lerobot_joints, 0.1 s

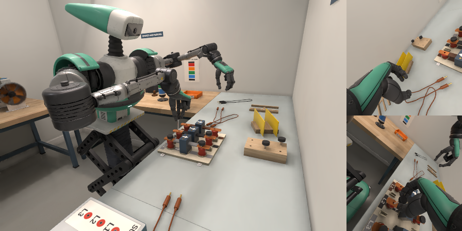R joints 97 42 -86 127 93 -57 -6, 342 32 922, 0 -2 -100, 0 100 -2, 18, tips 15 30 124, 24 63 125, 6 63 125, -10 42 56, -22 42 51. L joints 112 93 -88 122 90 -65 11, 462 332 992, 0 0 -100, -94 34 0, 32, tips 15 -24 125, 23 -70 125, 6 -70 125, -10 -40 66, -22 -39 59. Torso joints 201. Base. Camera 701 -630 1216, -47 81 -36, 88 48 -6
{"right_j1.pos": 96.6, "right_j2.pos": 41.7, "right_j3.pos": -85.9, "right_j4.pos": 126.6, "right_j5.pos": 92.5, "right_j6.pos": -57.1, "right_j7.pos": -5.8, "right_grip.pos": 18, "right_thumb_x.pos": 15.0, "right_thumb_y.pos": 30.1, "right_thumb_z.pos": 124.0, "right_index_x.pos": 24.0, "right_index_y.pos": 62.5, "right_index_z.pos": 125.2, "right_middle_x.pos": 5.6, "right_middle_y.pos": 62.7, "right_middle_z.pos": 125.3, "right_ring_x.pos": -10.4, "right_ring_y.pos": 42.2, "right_ring_z.pos": 55.9, "right_little_x.pos": -21.9, "right_little_y.pos": 41.5, "right_little_z.pos": 51.1, "left_j1.pos": 111.7, "left_j2.pos": 92.8, "left_j3.pos": -88.3, "left_j4.pos": 121.7, "left_j5.pos": 90.0, "left_j6.pos": -65.1, "left_j7.pos": 10.7, "left_grip.pos": 33, "left_thumb_x.pos": 14.6, "left_thumb_y.pos": -23.7, "left_thumb_z.pos": 124.6, "left_index_x.pos": 23.4, "left_index_y.pos": -70.5, "left_index_z.pos": 125.4, "left_middle_x.pos": 6.4, "left_middle_y.pos": -70.0, "left_middle_z.pos": 125.4, "left_ring_x.pos": -9.6, "left_ring_y.pos": -39.9, "left_ring_z.pos": 65.9, "left_little_x.pos": -21.5, "left_little_y.pos": -38.9, "left_little_z.pos": 59.3, "t1.pos": 201.1, "forward.pos": 0.0, "left.pos": 0.0, "turn_left.pos": 0.0}

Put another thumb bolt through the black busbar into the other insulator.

{"right_j1.pos": 96.0, "right_j2.pos": 42.1, "right_j3.pos": -85.9, "right_j4.pos": 126.8, "right_j5.pos": 92.2, "right_j6.pos": -56.2, "right_j7.pos": -6.2, "right_grip.pos": 3, "right_thumb_x.pos": 16.1, "right_thumb_y.pos": 46.0, "right_thumb_z.pos": 119.3, "right_index_x.pos": 22.7, "right_index_y.pos": 54.8, "right_index_z.pos": 122.9, "right_middle_x.pos": 5.4, "right_middle_y.pos": 54.8, "right_middle_z.pos": 122.3, "right_ring_x.pos": -10.7, "right_ring_y.pos": 42.5, "right_ring_z.pos": 55.6, "right_little_x.pos": -21.5, "right_little_y.pos": 41.5, "right_little_z.pos": 51.0, "left_j1.pos": 111.7, "left_j2.pos": 92.8, "left_j3.pos": -88.3, "left_j4.pos": 121.8, "left_j5.pos": 90.0, "left_j6.pos": -65.1, "left_j7.pos": 10.7, "left_grip.pos": 32, "left_thumb_x.pos": 14.7, "left_thumb_y.pos": -23.8, "left_thumb_z.pos": 124.7, "left_index_x.pos": 23.4, "left_index_y.pos": -69.7, "left_index_z.pos": 125.6, "left_middle_x.pos": 6.5, "left_middle_y.pos": -69.9, "left_middle_z.pos": 125.5, "left_ring_x.pos": -9.6, "left_ring_y.pos": -39.9, "left_ring_z.pos": 66.0, "left_little_x.pos": -21.4, "left_little_y.pos": -39.5, "left_little_z.pos": 59.4, "t1.pos": 201.1, "forward.pos": 0.1, "left.pos": 0.2, "turn_left.pos": 0.0}
